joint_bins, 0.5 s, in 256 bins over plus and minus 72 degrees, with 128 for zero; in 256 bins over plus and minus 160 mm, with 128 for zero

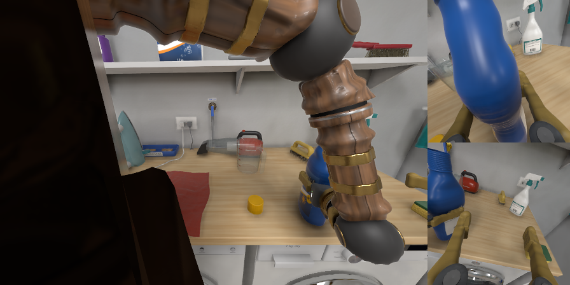R joints 65 19 97 62 -25 -14 91, 662 33 190, 51 82 -24, 85 -53 0, 100. L joints 91 -6 21 81 44 89 159, 587 211 118, 78 60 -17, 61 -79 -1, 63. Torso joints 587. Camera 143 78 371, 50 79 -35, 84 -54 -1

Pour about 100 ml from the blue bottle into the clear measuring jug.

128 128 128 128 128 128 128 255 135 130 130 136 129 129 127 136 128
